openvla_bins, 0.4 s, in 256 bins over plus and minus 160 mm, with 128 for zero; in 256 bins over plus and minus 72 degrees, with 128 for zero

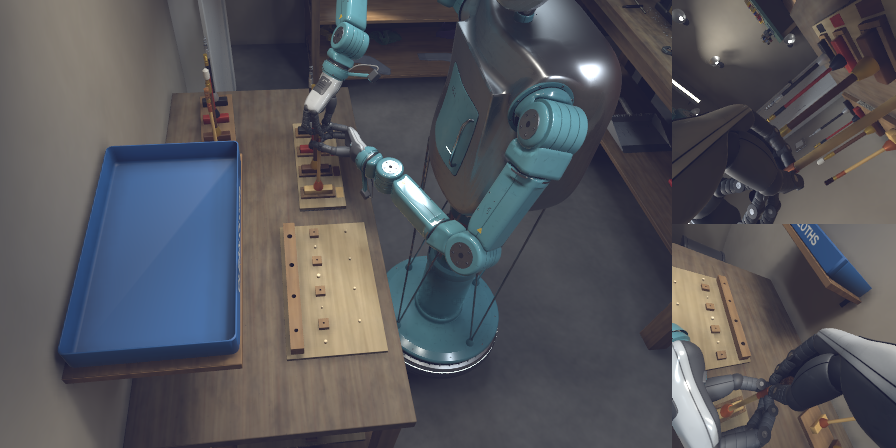R -39 -235 1302, -3 63 77, -73 52 -45, 2, tips 16 39 124, 23 51 125, 6 59 126. L -48 -222 1346, -99 -15 7, -16 82 -54, 2, tips 12 -23 126, 20 -39 112, 5 -41 111. Base. Camera 1104, 4 -63 -77

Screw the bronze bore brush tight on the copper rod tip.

127 128 127 125 180 191 0 127 128 128 128 128 128 128 128 128 128 128 128 128 128 128 0 128 128 128 128 128 128 128 128 128 128 128 128
